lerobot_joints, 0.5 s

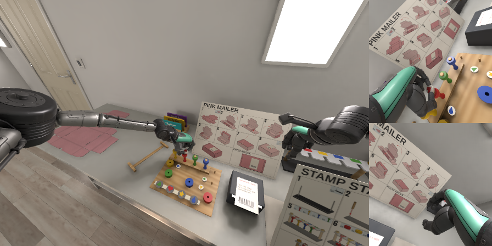R joints 101 77 -99 121 56 -70 69, 487 -311 216, 1 1 -100, 95 -31 0, 35, tips 15 22 124, 24 72 125, 6 72 125, -10 40 66, -22 39 60. L joints 101 36 -124 90 89 -22 10, 548 76 80, 2 -1 -100, -68 74 -2, 8, tips 16 -30 107, 18 -62 108, 6 -45 63, -10 -43 56, -22 -42 51. Torso joints 298. Base. Head 9 31. Camera 120 13 570, 80 13 -58, 15 -99 -1
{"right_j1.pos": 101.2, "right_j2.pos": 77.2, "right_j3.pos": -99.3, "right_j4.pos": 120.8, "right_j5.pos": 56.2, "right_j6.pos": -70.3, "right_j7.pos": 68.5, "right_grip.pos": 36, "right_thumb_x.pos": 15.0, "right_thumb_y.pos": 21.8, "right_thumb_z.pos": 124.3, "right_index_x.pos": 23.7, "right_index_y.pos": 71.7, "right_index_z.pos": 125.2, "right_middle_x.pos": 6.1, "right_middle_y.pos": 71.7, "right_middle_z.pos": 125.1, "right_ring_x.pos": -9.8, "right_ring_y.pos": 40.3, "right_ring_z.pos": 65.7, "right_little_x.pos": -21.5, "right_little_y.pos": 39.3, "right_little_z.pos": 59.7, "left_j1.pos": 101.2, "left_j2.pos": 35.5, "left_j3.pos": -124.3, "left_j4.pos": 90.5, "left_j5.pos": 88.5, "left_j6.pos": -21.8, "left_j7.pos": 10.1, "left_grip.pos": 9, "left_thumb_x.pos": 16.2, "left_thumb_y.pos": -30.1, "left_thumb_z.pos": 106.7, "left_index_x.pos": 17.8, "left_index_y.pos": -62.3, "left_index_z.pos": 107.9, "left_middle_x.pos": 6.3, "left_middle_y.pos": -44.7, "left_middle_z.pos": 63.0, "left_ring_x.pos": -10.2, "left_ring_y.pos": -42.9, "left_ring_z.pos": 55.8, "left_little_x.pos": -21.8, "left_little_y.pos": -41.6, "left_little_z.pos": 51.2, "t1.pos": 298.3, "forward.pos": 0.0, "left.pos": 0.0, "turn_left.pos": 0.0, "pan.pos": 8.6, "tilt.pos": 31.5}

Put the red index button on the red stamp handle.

{"right_j1.pos": 101.2, "right_j2.pos": 77.2, "right_j3.pos": -99.3, "right_j4.pos": 120.8, "right_j5.pos": 56.2, "right_j6.pos": -70.3, "right_j7.pos": 68.5, "right_grip.pos": 37, "right_thumb_x.pos": 15.2, "right_thumb_y.pos": 21.7, "right_thumb_z.pos": 124.3, "right_index_x.pos": 24.1, "right_index_y.pos": 72.2, "right_index_z.pos": 125.7, "right_middle_x.pos": 5.8, "right_middle_y.pos": 72.4, "right_middle_z.pos": 125.0, "right_ring_x.pos": -9.8, "right_ring_y.pos": 40.4, "right_ring_z.pos": 65.7, "right_little_x.pos": -21.3, "right_little_y.pos": 39.3, "right_little_z.pos": 59.7, "left_j1.pos": 101.7, "left_j2.pos": 36.0, "left_j3.pos": -124.1, "left_j4.pos": 91.2, "left_j5.pos": 88.6, "left_j6.pos": -22.4, "left_j7.pos": 10.2, "left_grip.pos": 0, "left_thumb_x.pos": 16.3, "left_thumb_y.pos": -33.3, "left_thumb_z.pos": 104.9, "left_index_x.pos": 18.8, "left_index_y.pos": -54.4, "left_index_z.pos": 104.1, "left_middle_x.pos": 6.3, "left_middle_y.pos": -44.7, "left_middle_z.pos": 62.9, "left_ring_x.pos": -10.4, "left_ring_y.pos": -43.2, "left_ring_z.pos": 55.3, "left_little_x.pos": -21.1, "left_little_y.pos": -40.8, "left_little_z.pos": 51.9, "t1.pos": 298.2, "forward.pos": 0.0, "left.pos": -0.1, "turn_left.pos": 0.0, "pan.pos": 8.5, "tilt.pos": 31.5}
